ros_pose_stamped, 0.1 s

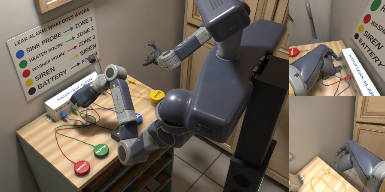R 499 -286 129, 71 10 -69, 18 -98 5, 12, tips 15 27 124, 15 66 125, 6 44 74, -10 40 66, -22 39 60. L 612 83 134, 65 -24 -72, -23 -97 11, 13, tips 15 -27 124, 15 -67 126, 6 -43 74, -10 -40 66, -21 -39 60. Base. Camera -196 806 1072, 41 -62 -67, -85 -53 -2
right_pose: {position: {x: 0.4989, y: -0.2860, z: 0.1285}, orientation: {x: -0.916, y: -0.095, z: -0.390, w: 0.014}}
right_gripper: {position: 0.0123}
right_thumb: {thumb_x: 0.0148, thumb_y: 0.0272, thumb_z: 0.1242}
right_index: {index_x: 0.0149, index_y: 0.0655, index_z: 0.1252}
right_middle: {middle_x: 0.0064, middle_y: 0.0436, middle_z: 0.0743}
right_ring: {ring_x: -0.0101, ring_y: 0.0404, ring_z: 0.0658}
right_little: {little_x: -0.0217, little_y: 0.0392, little_z: 0.0597}
left_pose: {position: {x: 0.6121, y: 0.0828, z: 0.1341}, orientation: {x: 0.923, y: -0.085, z: 0.362, w: 0.095}}
left_gripper: {position: 0.0126}
left_thumb: {thumb_x: 0.0150, thumb_y: -0.0273, thumb_z: 0.1243}
left_index: {index_x: 0.0152, index_y: -0.0668, index_z: 0.1256}
left_middle: {middle_x: 0.0062, middle_y: -0.0431, middle_z: 0.0741}
left_ring: {ring_x: -0.0100, ring_y: -0.0404, ring_z: 0.0658}
left_little: {little_x: -0.0214, little_y: -0.0389, little_z: 0.0600}
base: {forward: 0.0000, left: 0.0000, turn_left: 0.000}

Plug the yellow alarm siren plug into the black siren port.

right_pose: {position: {x: 0.5013, y: -0.2643, z: 0.0869}, orientation: {x: -0.914, y: -0.082, z: -0.397, w: -0.001}}
right_gripper: {position: 0.0124}
right_thumb: {thumb_x: 0.0149, thumb_y: 0.0271, thumb_z: 0.1242}
right_index: {index_x: 0.0147, index_y: 0.0660, index_z: 0.1252}
right_middle: {middle_x: 0.0062, middle_y: 0.0435, middle_z: 0.0740}
right_ring: {ring_x: -0.0102, ring_y: 0.0404, ring_z: 0.0655}
right_little: {little_x: -0.0215, little_y: 0.0392, little_z: 0.0599}
left_pose: {position: {x: 0.5998, y: 0.1280, z: 0.1603}, orientation: {x: 0.917, y: -0.131, z: 0.365, w: 0.097}}
left_gripper: {position: 0.0128}
left_thumb: {thumb_x: 0.0151, thumb_y: -0.0269, thumb_z: 0.1244}
left_index: {index_x: 0.0150, index_y: -0.0659, index_z: 0.1255}
left_middle: {middle_x: 0.0061, middle_y: -0.0432, middle_z: 0.0744}
left_ring: {ring_x: -0.0100, ring_y: -0.0405, ring_z: 0.0657}
left_little: {little_x: -0.0206, little_y: -0.0390, little_z: 0.0594}
base: {forward: 0.0001, left: -0.0001, turn_left: 0.000}
